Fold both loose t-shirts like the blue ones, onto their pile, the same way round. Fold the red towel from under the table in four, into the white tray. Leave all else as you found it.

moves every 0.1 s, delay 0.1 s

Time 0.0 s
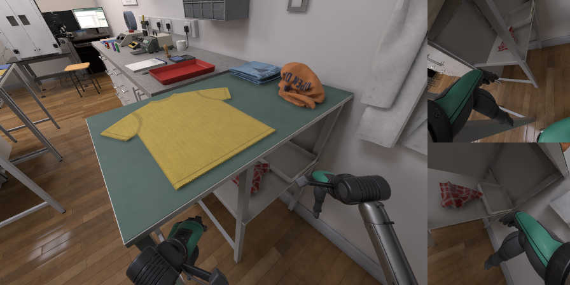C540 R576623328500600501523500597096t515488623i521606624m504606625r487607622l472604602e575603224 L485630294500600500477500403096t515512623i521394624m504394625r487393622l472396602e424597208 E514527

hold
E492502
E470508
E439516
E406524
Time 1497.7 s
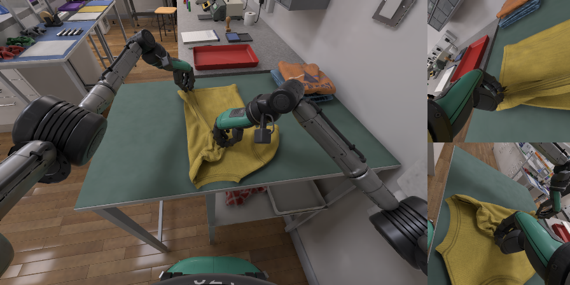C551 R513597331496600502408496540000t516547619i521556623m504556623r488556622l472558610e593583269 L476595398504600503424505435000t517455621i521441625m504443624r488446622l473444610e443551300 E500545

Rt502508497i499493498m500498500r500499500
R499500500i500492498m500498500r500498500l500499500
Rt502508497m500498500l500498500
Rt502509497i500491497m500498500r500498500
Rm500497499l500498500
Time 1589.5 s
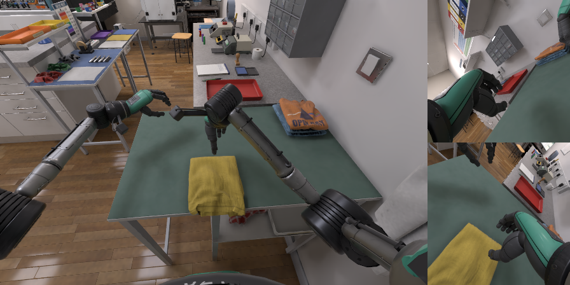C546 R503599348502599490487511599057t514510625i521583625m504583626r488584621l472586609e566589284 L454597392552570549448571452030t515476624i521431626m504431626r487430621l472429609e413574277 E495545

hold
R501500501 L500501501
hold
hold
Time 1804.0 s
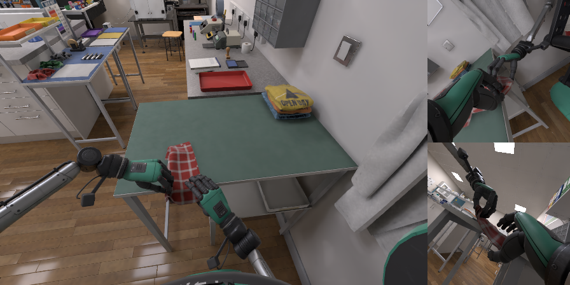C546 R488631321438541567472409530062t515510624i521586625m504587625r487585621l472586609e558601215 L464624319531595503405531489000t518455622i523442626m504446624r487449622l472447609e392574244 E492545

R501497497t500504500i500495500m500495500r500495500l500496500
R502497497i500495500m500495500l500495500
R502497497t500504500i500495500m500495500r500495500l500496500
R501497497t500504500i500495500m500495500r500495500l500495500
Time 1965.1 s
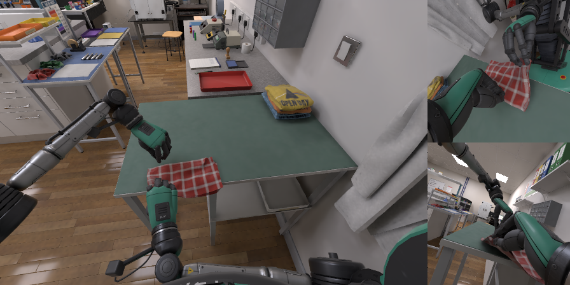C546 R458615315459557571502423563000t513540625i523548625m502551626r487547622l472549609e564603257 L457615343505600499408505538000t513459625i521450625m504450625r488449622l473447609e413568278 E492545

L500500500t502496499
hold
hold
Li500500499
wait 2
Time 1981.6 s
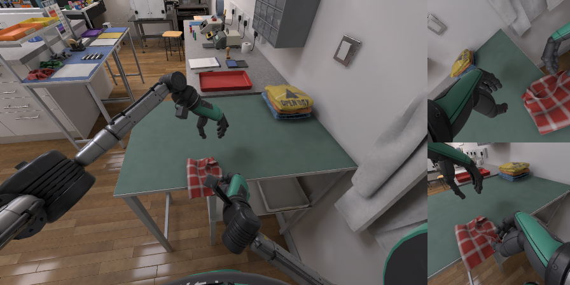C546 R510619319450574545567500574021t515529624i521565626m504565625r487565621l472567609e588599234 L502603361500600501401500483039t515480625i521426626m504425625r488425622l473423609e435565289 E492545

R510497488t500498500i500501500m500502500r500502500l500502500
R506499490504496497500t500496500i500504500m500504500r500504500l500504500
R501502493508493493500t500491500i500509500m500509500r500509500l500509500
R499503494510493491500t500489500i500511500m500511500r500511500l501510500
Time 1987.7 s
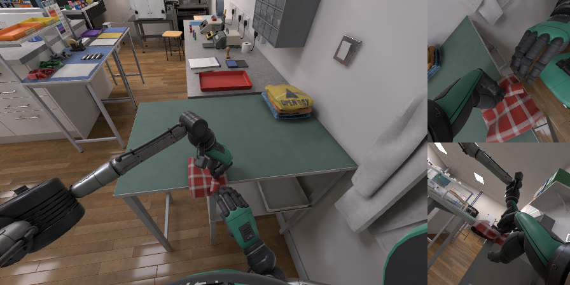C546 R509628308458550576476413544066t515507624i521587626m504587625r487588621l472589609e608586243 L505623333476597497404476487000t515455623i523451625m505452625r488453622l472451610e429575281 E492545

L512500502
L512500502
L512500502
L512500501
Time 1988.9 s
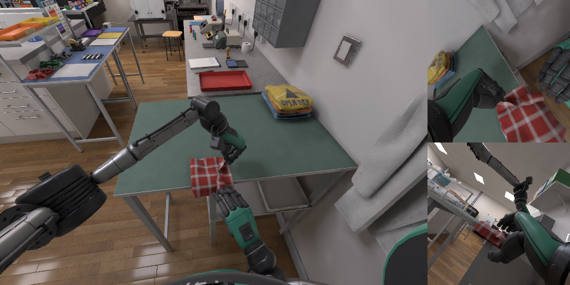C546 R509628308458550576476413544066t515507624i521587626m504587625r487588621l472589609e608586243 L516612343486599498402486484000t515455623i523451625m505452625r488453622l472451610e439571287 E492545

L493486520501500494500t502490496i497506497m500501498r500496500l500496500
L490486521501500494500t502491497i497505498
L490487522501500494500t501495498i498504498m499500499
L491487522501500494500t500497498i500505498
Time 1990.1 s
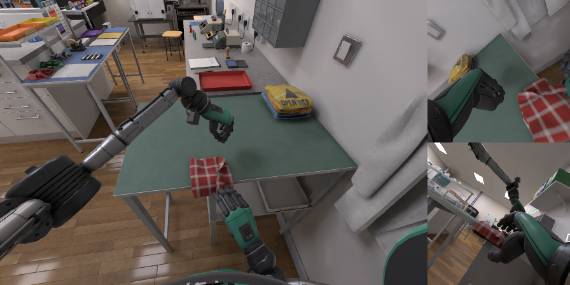C546 R509629308458550576476413544066t515507624i521587626m504587625r487588621l472589609e608586243 L509604355504600501401504484000t514458623i522448626m503450625r488448622l472447610e437568288 E492545

L484509470501502491500t500508501i500491501m500493500r500493500l499493500
L485510470501502491500t500505501i499495500l500495500
L487510472501501491500
L490510477500501493500
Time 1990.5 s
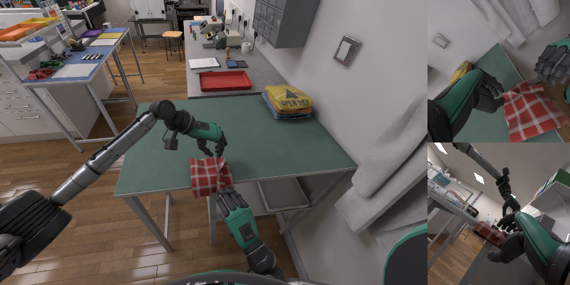C546 R509629309458550576476413544066t515507624i521587626m504587625r487588621l472589609e608586243 L503609342517598504403518486009t514465624i522441626m504443625r488441622l472439610e423578276 E492545

L493511482500501495500t501499500i500501499
L495512484500500496500
L496512485500500497500
L496512485500500497500
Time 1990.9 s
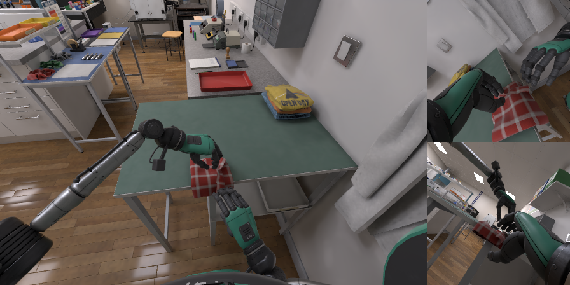C546 R509629309458550576476413544066t515507624i521587626m504587625r487588621l472589609e608586243 L500613334525597504404525487007t515465624i521442625m504442625r488441622l472439610e416583266 E492545

L496512486500500497500
L497511491
L499510497
L500511500
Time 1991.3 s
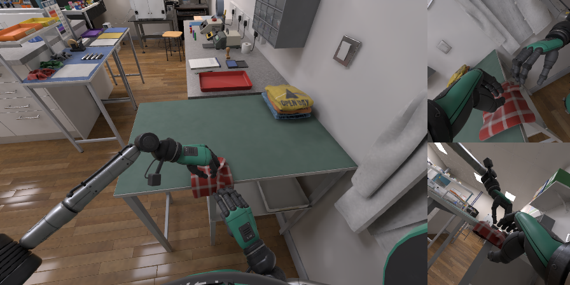C546 R509629309458550576476413544066t515507624i521587626m504587625r487588621l472589609e608586243 L499618329528596505405528487007t515464624i521442625m504442625r488441622l472439610e414586260 E492545

L501511500
L500510500
L500509500
L500506500
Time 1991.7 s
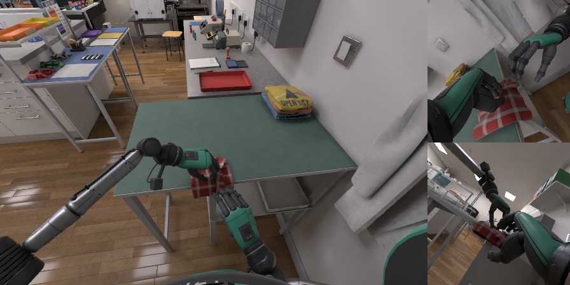C546 R509629309458550576476413544066t515507624i521587626m504587625r487588621l472589609e608586243 L499623329528596504405528487007t515464624i521442625m504442625r488441622l472439610e414587259 E492545

Lt500503500i500497500m500497500r500498500l500498500
L502500500500500503500
L504499500499500505500t500503500i500497500m500497500r500497500l500497500
L504499501499500506500t500505500i500497500m500497500r500497500l500497500
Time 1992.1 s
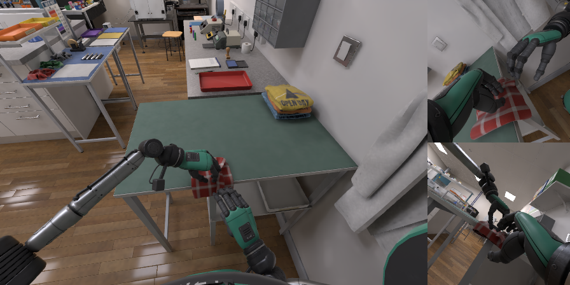C546 R509629309458550576476413544066t515507624i521587626m504587625r487588621l472589609e608586243 L500624329525597504404525487012t515466624i521439625m504440625r487439622l472437610e415587260 E492545

L504499501499500505500i500497500m500497500r500497500l500497500
L503499501500500504500t500504500i500496500m500496500r500496500l500496500
L503500500500500504500
L503500500500500503500t500504500i500496500m500495500r500496500l500496500
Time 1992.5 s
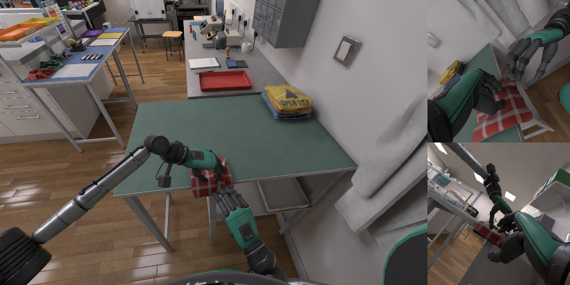C546 R509629309458550576476413544066t515507624i521587626m504587625r487588621l472589609e608586243 L501624330518598503403518487020t515471624i521435625m504436625r487435622l472433610e416586263 E492545

L504499500499500503500
L504499500t500505500i500495500m500495500r500495500l500495500
L503499501500500502500i500497500r500497500l500497500
L503500501500500502500t500505500i500495500m500495500r500495500l500495499
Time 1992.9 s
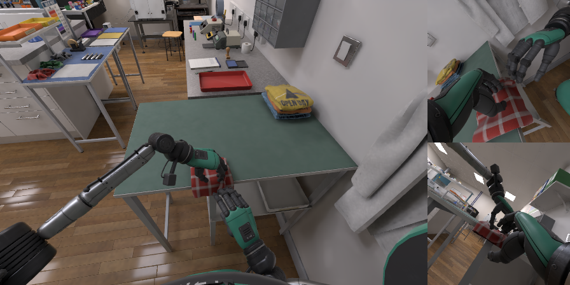C546 R509629309458550576476413544066t515507624i521587626m504587625r487588621l472589609e608586243 L502624330514599502402514487030t514475624i521431625m504430625r487430622l472428610e418585265 E492545

L503500500500500502500i500497500m500497500r500497500
L503500500t501505500i500495500m501495500r500495500l500495500
L503500500500500501500i500497500m501498500r500497500l500497500
L503500500t500505500i500495500m500495500r500495500l500495500
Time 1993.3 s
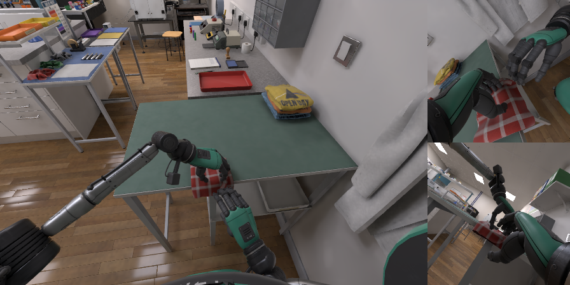C546 R509629309458550576476413544066t515507624i521587626m504587625r487588621l472589609e608586243 L504624330511599502402512487041t515481624i521425625m504425625r487425622l472422609e419585266 E492545

L503499500500500501500i500497500m500498500r500497500l500498500
L503499501500500502500t500505500i500495500m500495500r500495500l500495500
L503500501t500503500i500498500m500498500r500498500l500498500
L503500500t500505500i500495500m500495500r500495500l500495500
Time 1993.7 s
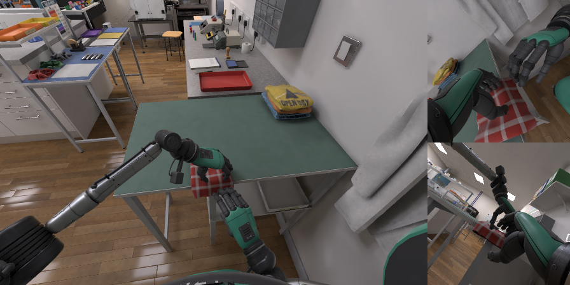C546 R509629309458550576476413544066t515507624i521587626m504587625r487588621l472589609e608586243 L505624330509600502401510487049t515485624i521421625m504421625r487420622l472418609e420585267 E492545

L503500500500500501500t500503500i500498500m500498500r500498500l500498500
L503499500t500506500i500495500m500494500r500494500l501497500
L503499500t500502500i500498500m500498500r500498500l500499500
L503500500t500506500i500494500m500494500r500494500l500495500
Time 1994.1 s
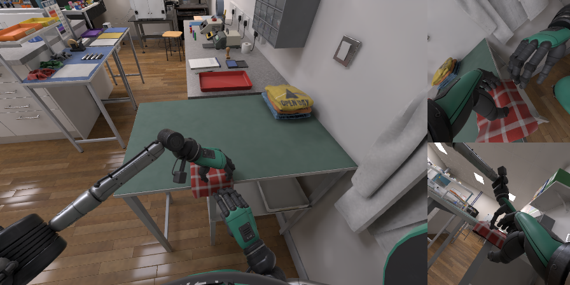C546 R509629309458550576476413544066t515507624i521587626m504587625r487588621l472589609e608586243 L506624330508600502401509487059t515490624i521417625m504416625r487415622l473414609e421585268 E492545

L503500501500500501500t500502500i500498500m500498500r500499500l500497500
L503500501t500506500i500494500m500494500r500494500l500495499
L502500500
L501500500
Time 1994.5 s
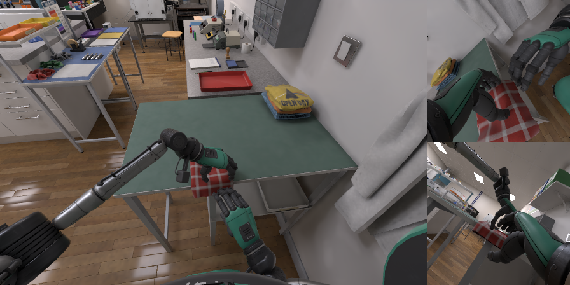C546 R509629309458550576476413544066t515507624i521587626m504587625r487588621l472589609e608586243 L507624330508600502401508487070t514496624i522410625m504410625r487410622l472409609e423585269 E492545

hold
hold
hold
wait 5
L499495500500500498500t501499500i499501500m500501500r500502500l500501500
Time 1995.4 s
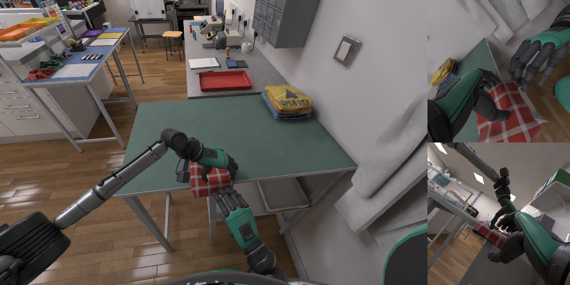C546 R509629309458550576476413544066t515507624i521587626m504587625r487588621l472589609e608586243 L508624330508600502401508487072t514497624i522409625m504409625r487408622l472408608e423585269 E492545

L498491501500500496500
L497489501500500495500
L496489501501500494500i500501500l500501500
L495489503501500495500l501502501
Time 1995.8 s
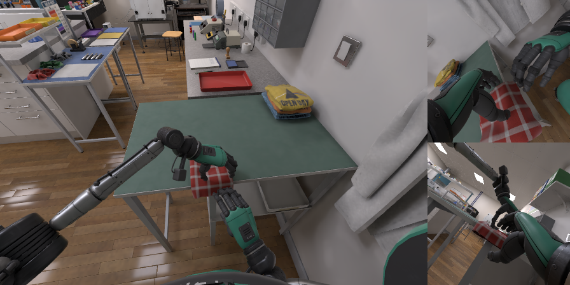C546 R509629309458550576476413544066t515507624i521587626m504587625r487588621l472589609e608586243 L507621331512599502402513487071t515496624i521410625m504410625r487410622l472409608e421585268 E492545

L493489506500500495500
L492489508500500495500l500501500
L491490507501500496500l500498500
L492494506501500497500
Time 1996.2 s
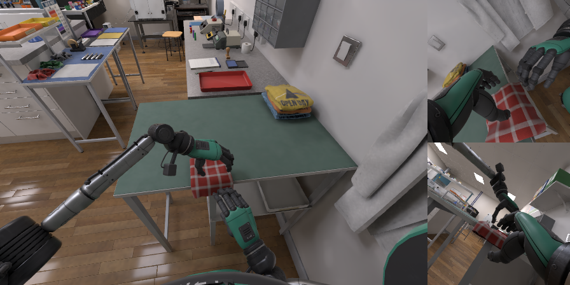C546 R509629309458550576476413544066t515507624i521587626m504587625r487588621l472589609e608586243 L504616333520598503403521487070t515496624i521411625m504410625r487410622l473411609e419584267 E492545

L493498504
L494500504500500499500
L494501503l500501500
L496505502l499500500
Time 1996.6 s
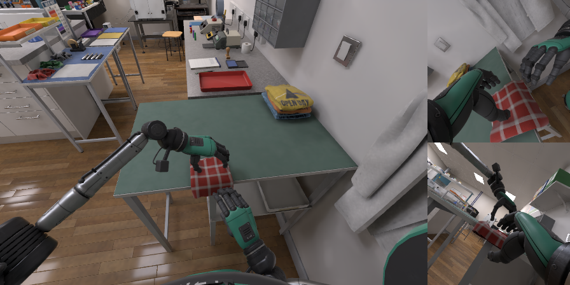C546 R509629309458550576476413544066t515507624i521587626m504587625r487588621l472589609e608586243 L501615335524597504404524487070t515496624i521411625m504410625r487410622l473408608e418584266 E492545

L499509501
L500511500l500499500
L500510499
L498506499
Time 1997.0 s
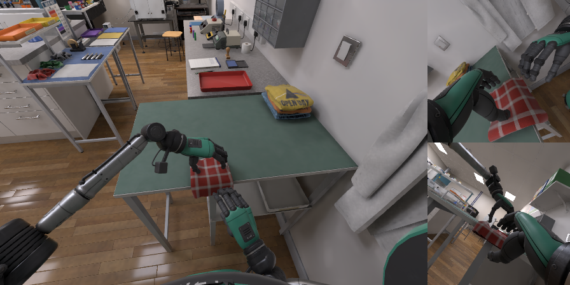C546 R509629309458550576476413544066t515507624i521587626m504587625r487588621l472589609e608586243 L500618336524597504404524487070t515496624i521411625m504410625r487410622l472408608e418585266 E492545

L495502499
L493500499
L493500499
L493499499
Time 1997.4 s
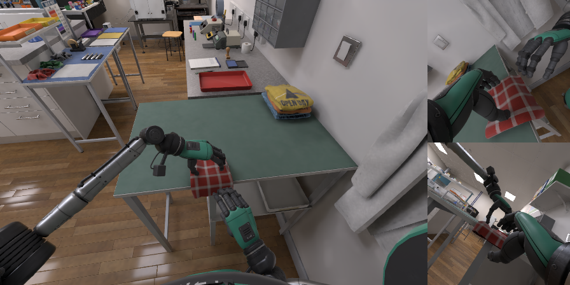C546 R509629309458550576476413544066t515507624i521587626m504587625r487588621l472589609e608586243 L498620335524597504404524487070t515496624i521411625m504410625r487410622l473408608e417585264 E492545

L493499499
L493500499
L493500499
L493500499
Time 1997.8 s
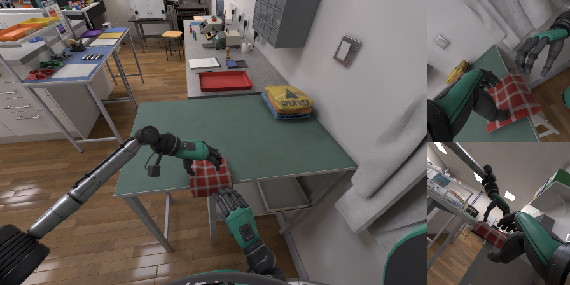C546 R509629309458550576476413544066t515507624i521587626m504587625r487588621l472589609e608586243 L495620335524597504404524487070t515496624i521411625m504410625r487410622l473408608e415585264 E492545

L494500499
hold
L499499500
L500494500
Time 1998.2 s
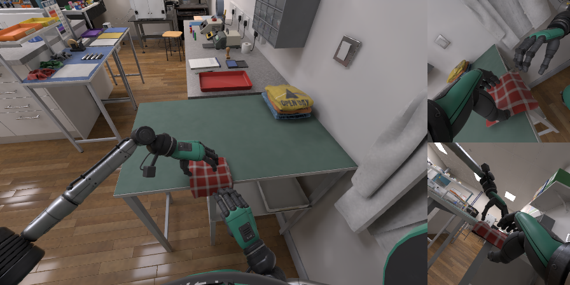C546 R509629309458550576476413544066t515507624i521587626m504587625r487588621l472589609e608586243 L493620335524597504404524487070t515496624i521411625m504410625r487410622l473408608e414585263 E492545

L500489501500500502500
L500487501
L501486503499500503500
L502484513499500504500
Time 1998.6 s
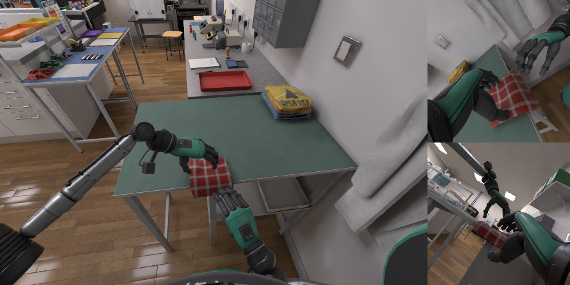C546 R509629309458550576476413544066t515507624i521587626m504587625r487588621l472589609e608586243 L493615335521598504403522487070t515496624i521411625m504410625r487410622l473408608e414583265 E492545

L503482523499500505500
R500500500 L504481528499500506500
L504481529499500506500
L504481528500500506500
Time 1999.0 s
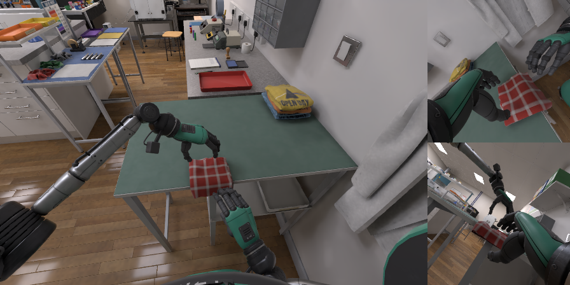C546 R509629309458550576476413544066t515507624i521587626m504587625r487588621l472589609e608586243 L494608343515599502402515486070t515496624i521411625m504410625r487410622l473408608e418578273 E492545

L504482525500500506500
L502489515500500504500
L501496505
hold
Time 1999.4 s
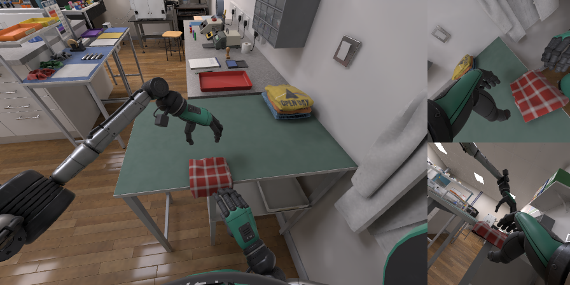C546 R509629308458550576476413544066t515507624i521587626m504587625r487588621l472589609e608586243 L495602353507600501401507486070t515496624i521411625m504410625r487410622l473408608e425570283 E492545

hold
L501502497500500501500t500495500i500503500m500503500r500502500l500505501
L503505495500500503500t500490500i500509500m500508500r500508500l500511501
L504506493500500504500t500493500i500512500m500512500r500511500l500507501
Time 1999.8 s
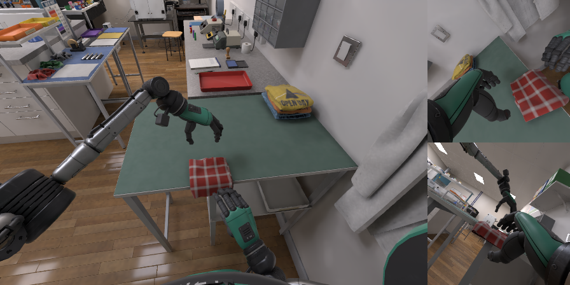C546 R509629308458550576476413544066t515507624i521587626m504587625r487588621l472589609e608586243 L495602353506600501401506487066t515493624i521412625m504412625r487411622l473412609e426571283 E492545

L504505493499500503500t500494500i500505500m500506500r500510500l500504500e498499500
L503505493499500503500t500496500i500504500m500505500r500505500l500503500
L503506493500500503500m500503500
L503506493500500503500m500501500
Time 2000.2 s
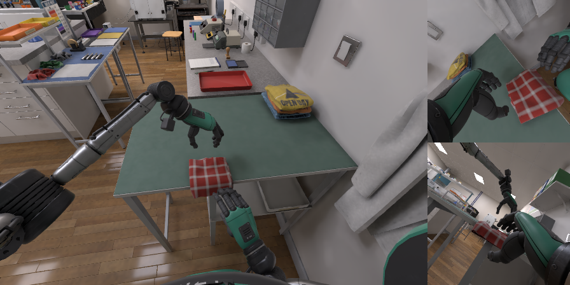C546 R509629308458550576476413544066t515507624i521587626m504587625r487588621l472589609e608586243 L497604350501600500401501486050t515486624i521421625m504420625r487422622l473419609e425570283 E492545

L503505493499500504500t500492500i500505500m500502500r500505500l500506500
L503505494499500504500t500496500m500504500r500506500l500504500
L502506496500500503500t500492500i500509500m500510500r500510500l500508500
L502507496500500502500t500491500m500511500r500506500l500509500
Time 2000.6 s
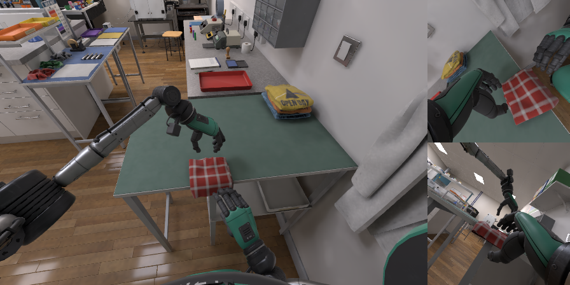C546 R509629308458550576476413544066t515507624i521587626m504587625r487588621l472589609e608586243 L498607347495600500401495486040t515480624i521426625m504424625r487426622l473424609e425571283 E492545

L502507496500500502500m500505500r500506500l500504500
L502506496499500503500t500497500i500505500m500504500l500504500
L501506495499500503500i500501500m500500501
L501506495500500503500t500493498i500505499m500503499
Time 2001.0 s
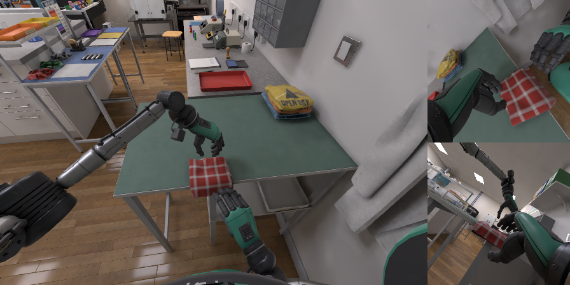C546 R509629308458550576476413544066t515507624i521587626m504587625r487588621l472589609e608586243 L498610345492600499401492486024t516472624i521433625m504433625r487434622l473431610e426572282 E492545

L502507496500500503500t499499500i500501500m500502500
L502507496t500497499i500502499
L501507496499500502500t501492498i500505499m500503499r500506500l500505500
L500507497t500498501i500503500m500504500l500506500
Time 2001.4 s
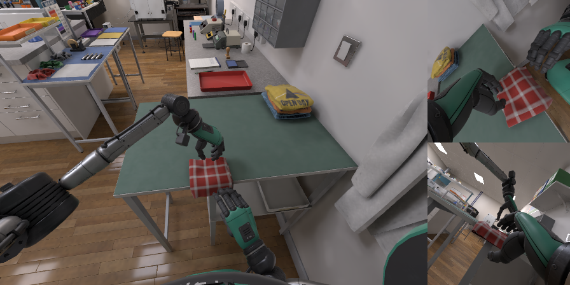C546 R509629308458550576476413544066t515507624i521587626m504587625r487588621l472589609e608586243 L499613344488599499402488487019t515470623i521436625m504436625r487435622l473433610e426572282 E492545

L501507499m500504500r500506499l500506500
L500508499t499501502i500502501m500504501r500504499l500504500
L500507499t500497500i500503500m500504500
L500507499t500496500i500504500
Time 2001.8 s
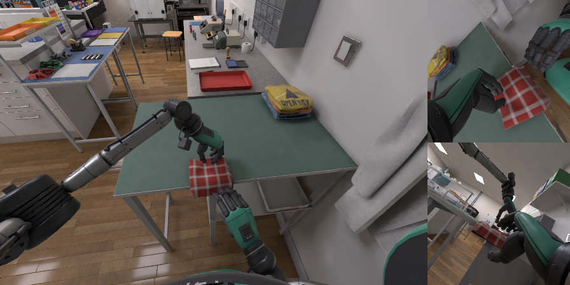C546 R509629308458550576476413544066t515507624i521587626m504587625r487588621l472589609e608586243 L499617343486599498402486487011t515467624i521440625m504441625r487442621l472440610e427574281 E492545

L500506499t500492498i500503499m500502499
L500504500t500499500i500501500m500501500
Lt500496499i500501500m500501500
L500503500t501491497i500504499m500503499
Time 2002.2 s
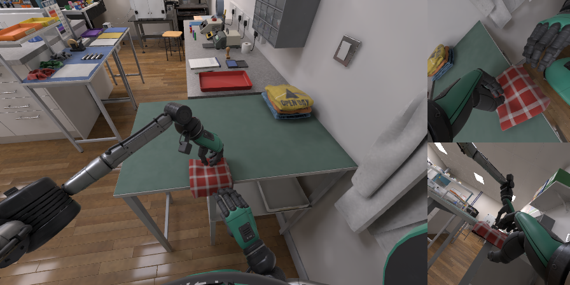C546 R509629308458550576476413544066t515507624i521587626m504587625r487588621l472589609e608586243 L499619342486599498402486487002t515461623i521444625m504443625r487443621l472441610e427574281 E492545

L500506500t500501500i501500500m499500500
L500507499t500498500i500501500m500501500
L500507499t499506502i500499501m500499501
L500508500
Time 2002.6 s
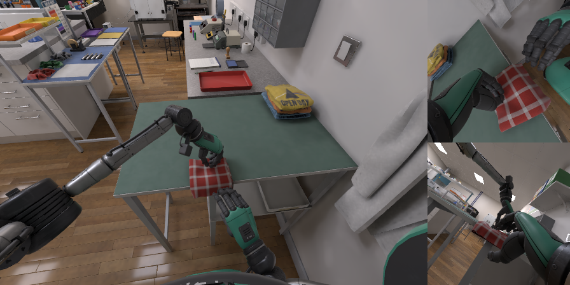C546 R509629308458550576476413544066t515507624i521587626m504587625r487588621l472589609e608586243 L499621342486599498402486487000t515459623i521444625m504445625r487443621l472441610e427575280 E492545

L500507500
L500504500
hold
L498500500
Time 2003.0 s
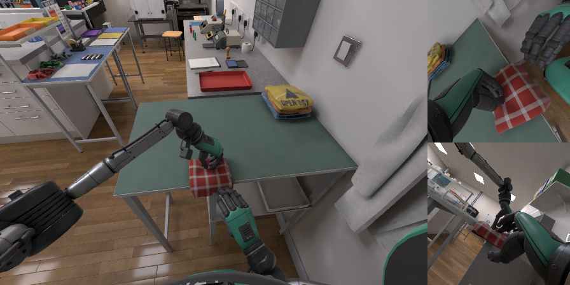C546 R509629308458550576476413544066t515507624i521587626m504587625r487588621l472589609e608586243 L499624342486599498402486487004t515463624i521444626m504444625r487443621l472441610e428576280 E492545

L496499499
L494499499
L494500499
L495500499
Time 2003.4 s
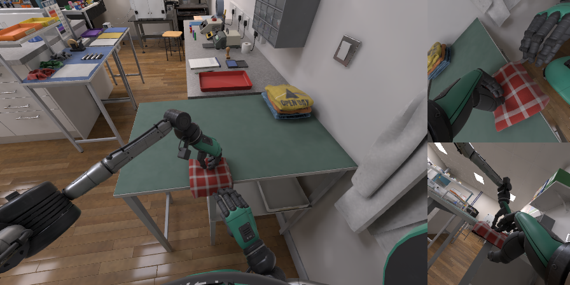C546 R509629308458550576476413544066t515507624i521587626m504587625r487588621l472589609e608586243 L497624342486599498402486487004t515463624i521444626m504444625r487443621l472441610e426576279 E492545

L495500500
L497500500
hold
hold
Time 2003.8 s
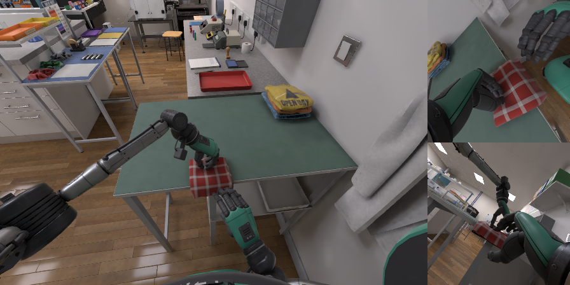C546 R509629308458550576476413544066t515507624i521587626m504587625r487588621l472589609e608586243 L496624342486599498402486487004t515463624i521444626m504444625r487443621l472441610e425576279 E492545

hold
L500501500
L500503500
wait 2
L497501499m500499500
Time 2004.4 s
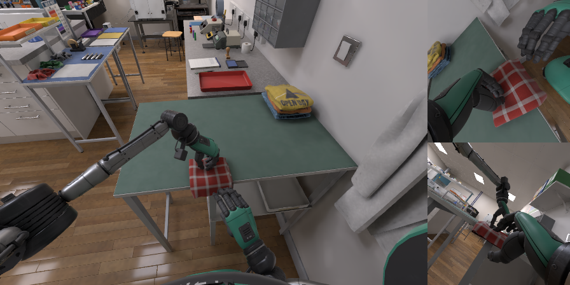C546 R509629308458550576476413544066t515507624i521587626m504587625r487588621l472589609e608586243 L496625342487599498402486487003t515463624i521444625m504444625r487443621l472441610e425576279 E492545

L495501499i500499500
L494502499
L494502499
L494501499
